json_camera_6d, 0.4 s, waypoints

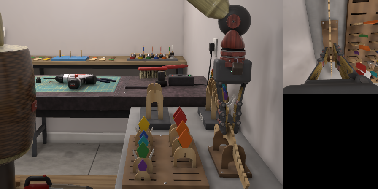R 235 84 1125, -1 98 19, -100 -1 1, 18. Camera 382, 0 -98 -19
{"arm": {"position": [0.235, 0.084, 1.125], "rotation": [-0.013, 0.192, -0.981, -1.000, -0.011, 0.011], "gripper": 0.018}}

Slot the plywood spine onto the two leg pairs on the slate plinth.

{"arm": {"position": [0.235, 0.087, 1.127], "rotation": [-0.022, 0.193, -0.981, -1.000, -0.004, 0.022], "gripper": 0.000}}
